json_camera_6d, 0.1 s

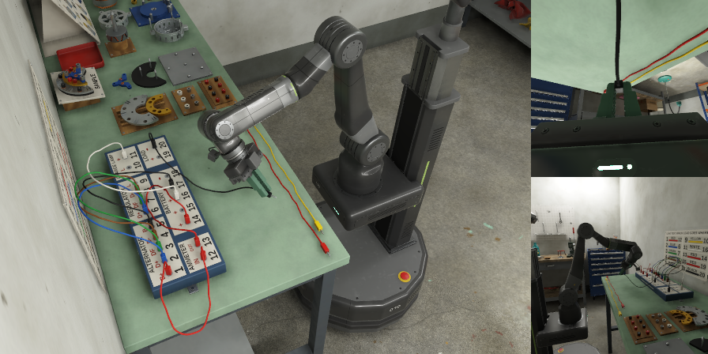R -3 35 1403, 56 74 36, 42 -64 64, 11. Base. Camera 1146, -1 -67 -74
{"arm": {"position": [-0.003, 0.035, 1.403], "rotation": [-0.709, 0.210, 0.673, 0.422, -0.638, 0.644], "gripper": 0.011}, "base": [0.000, 0.000, 0.000]}

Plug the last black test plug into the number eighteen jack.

{"arm": {"position": [-0.041, 0.001, 1.389], "rotation": [-0.854, 0.149, 0.499, 0.315, -0.615, 0.723], "gripper": 0.000}, "base": [0.000, 0.000, 0.000]}
